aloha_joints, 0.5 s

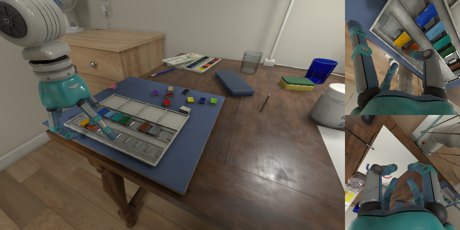R joints 71 77 -59 134 97 -90 -18, 336 -271 209, 0 1 -100, 0 100 1, 34, tips 0 -24 123, 24 0 123, 0 24 123, -24 0 123. L joints 37 85 -64 135 -113 69 65, 281 353 36, 0 -1 -100, 100 5 0, 34, tips 0 23 123, 91 0 113, 0 -24 123, -95 0 110. Torso joints 420. Base. Head 29 37. Camera 153 42 267, 70 39 -60, 48 -88 0
[0.646, 1.488, -1.113, 2.359, -1.973, 1.207, 1.139, 0.27, 0.000, 0.023, 0.123, 0.091, 0.000, 0.113, 0.000, -0.024, 0.123, -0.095, 0.000, 0.110, 1.237, 1.348, -1.022, 2.335, 1.688, -1.565, -0.306, 0.27, 0.000, -0.024, 0.123, 0.024, 0.000, 0.123, 0.000, 0.024, 0.123, -0.024, 0.000, 0.123, 0.420, 0.000, 0.000, 0.000, 0.505, 0.639]

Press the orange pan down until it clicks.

[0.624, 1.460, -1.129, 2.329, -2.008, 1.192, 1.135, 0.28, 0.000, 0.025, 0.125, 0.095, 0.000, 0.110, 0.000, -0.023, 0.123, -0.095, 0.000, 0.109, 1.239, 1.345, -1.022, 2.333, 1.689, -1.567, -0.304, 0.27, 0.000, -0.024, 0.123, 0.024, 0.000, 0.124, 0.000, 0.024, 0.124, -0.024, 0.000, 0.124, 0.420, 0.000, 0.000, 0.000, 0.508, 0.638]
